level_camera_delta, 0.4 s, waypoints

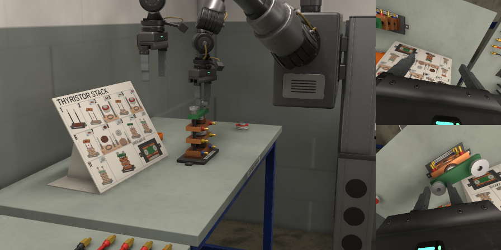R 52 295 1692, 0 100 0, -60 0 -80, 41. L -96 159 1367, 0 100 0, -32 0 -95, 110. Base. Camera 487, 0 22 98, 100 0 0

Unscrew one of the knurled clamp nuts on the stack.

R501500499500606500500 L500500498 B500500500
